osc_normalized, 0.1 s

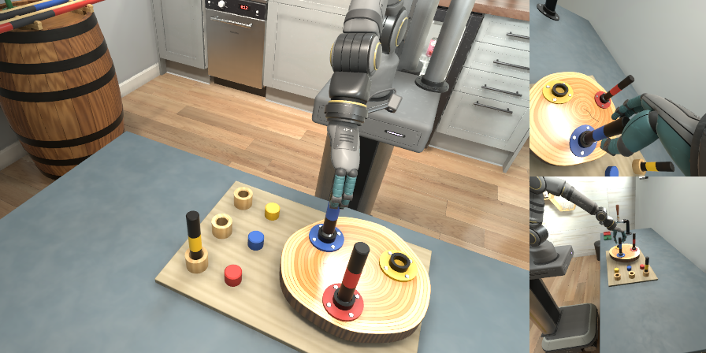R 535 65 171, -1 -2 -100, 96 28 -2, 33, tips 13 16 105, 20 62 105, 5 62 105. Base. Camera 1002 128 577, -71 -30 -64, -43 90 6

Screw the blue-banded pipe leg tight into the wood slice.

[0.006, 0.001, 0.005, -0.001, 0.002, 0.295, 0.16, 0.000, 0.000, 0.000, 0.000, 0.000, 0.000, 0.000, 0.000, 0.000, 0.000, 0.000, 0.000]
